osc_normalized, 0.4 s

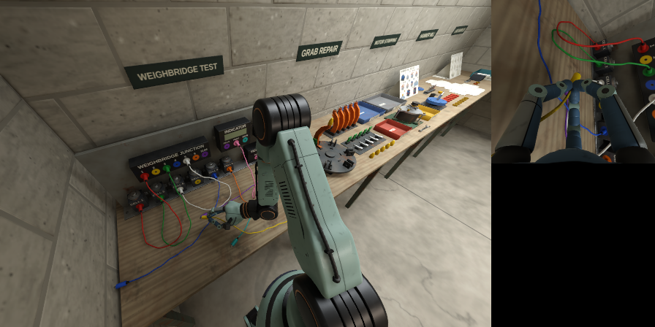R 406 111 932, 53 73 -43, 83 -33 45, 3, tips 0 -10 146, 7 4 145, -9 7 147. Base. Camera 40 167 1567, 62 -38 -69, -52 -85 0

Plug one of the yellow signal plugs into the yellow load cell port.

[0.289, -0.111, -0.035, 0.005, 0.005, -0.449, 1.00, 0.000, 0.000, 0.000, 0.000, 0.000, 0.000, 0.000, 0.000, 0.000, 0.000, 0.000, 0.000]
